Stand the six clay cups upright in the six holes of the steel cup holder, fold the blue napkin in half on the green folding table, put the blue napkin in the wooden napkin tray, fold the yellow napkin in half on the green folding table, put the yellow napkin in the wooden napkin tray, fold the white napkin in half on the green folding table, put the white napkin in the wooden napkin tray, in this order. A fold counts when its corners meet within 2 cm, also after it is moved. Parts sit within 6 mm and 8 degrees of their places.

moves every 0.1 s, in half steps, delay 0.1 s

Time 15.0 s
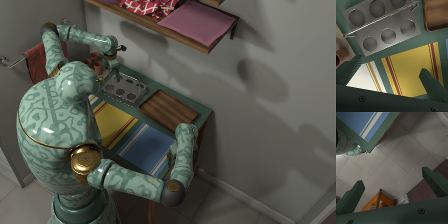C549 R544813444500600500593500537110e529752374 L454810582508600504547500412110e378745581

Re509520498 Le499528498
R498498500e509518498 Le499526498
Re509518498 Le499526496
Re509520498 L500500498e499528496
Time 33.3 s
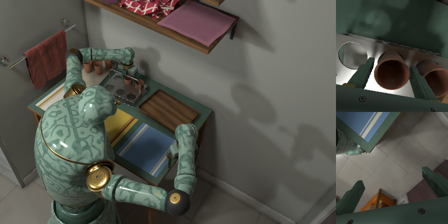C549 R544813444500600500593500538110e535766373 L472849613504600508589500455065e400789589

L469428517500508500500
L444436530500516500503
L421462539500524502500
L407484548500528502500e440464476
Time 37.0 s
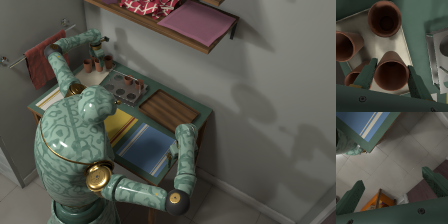C549 R544813444500600500593500538110e535766373 L425839639507600505558500418054e378776579

L573474460500466498500
L578492455500464498500e520506513
L579498453500464500500e525514516
L576500456500464500500e530520519
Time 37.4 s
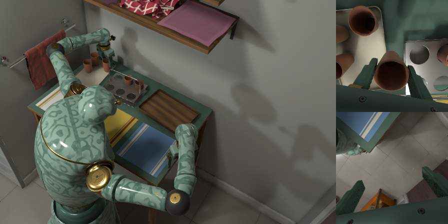C549 R544813444500600500593500538110e535766373 L440834630506600507576500434054e380775580

L573500460500466498500
L557498468500472498500
L539500474500480500500
L522498487500490500500
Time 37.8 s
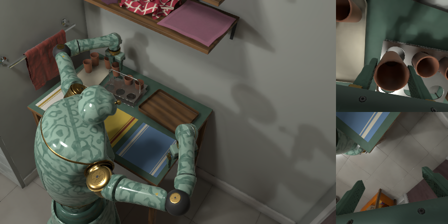C549 R544813444500600500593500538110e535766373 L454834622504600508588500453054e387779584

hold
hold
hold
L496522501
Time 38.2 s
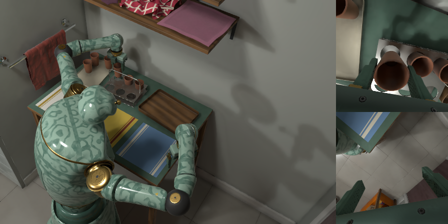C549 R544813444500600500593500538110e535766373 L456834621504600508589500455054e388780585

L496544501498498500500
L496558501
L498560500500500498500
L499550498
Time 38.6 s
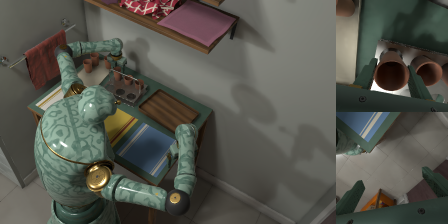C549 R544813444500600500593500538110e535766373 L455844622504600507590500456054e389780585

L500534498
L500516500
hold
hold
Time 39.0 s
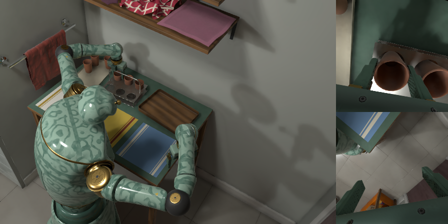C549 R544813444500600500593500538110e535766373 L455850621505600508590499456054e389781585

L498500500500500500511
hold
hold
hold
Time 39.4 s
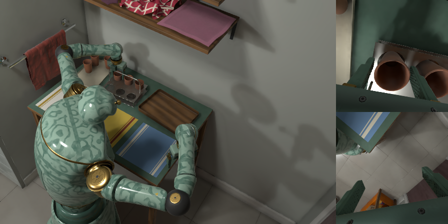C549 R544813444500600500593500538110e535766373 L455850621505600507590499456065e389781585

L500486500
L500466500
L489446504502500500500
L471430512504500499500
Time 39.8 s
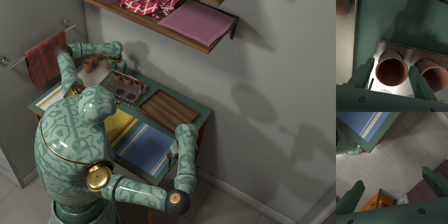C549 R545813444500600500593500538110e535766373 L455844622505600508590499456065e388780585

L445436524507500497503
L422458535509500496500
L408482542509500496504e443474462
L403494545512502495500
